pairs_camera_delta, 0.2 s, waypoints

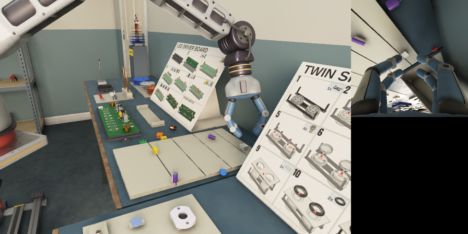R 198 37 637, 13 99 4, 97 -12 -21, 31, tips 18 -23 147, 18 23 147, -18 23 147, -18 -23 146. Base. Camera 339, 0 -93 -37

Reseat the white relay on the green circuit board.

position x=+6 y=-3 z=+3 rotation rx=+7.9 ry=+17.5 rz=+3.4 grip=-1 thumb thumb_x=+0 thumb_y=+0 thumb_z=+0 index index_x=+0 index_y=+0 index_z=+0 middle middle_x=+0 middle_y=+0 middle_z=+0 ring ring_x=+0 ring_y=+0 ring_z=+0 | base forward=+0 left=+0 turn_left=+0.0
